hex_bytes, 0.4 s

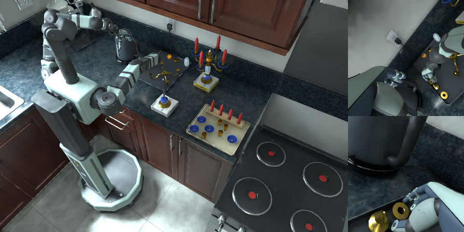R -229 1195 1429, -41 91 2, 6 0 100, 25, tips 13 13 105, 13 65 105, 6 37 62, -9 34 55. L -318 903 1290, 0 100 0, -54 0 -84, 81, tips 13 10 103, 18 -89 104, 3 -89 105, -11 -90 102. Base. Camera 1212, -1 78 62, 100 1 0

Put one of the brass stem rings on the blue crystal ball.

7FD7EE80C800800800CEF80584F8057FB7A67FF800800800800800800800800800800800800000800800800800800800800800800800800800800800800
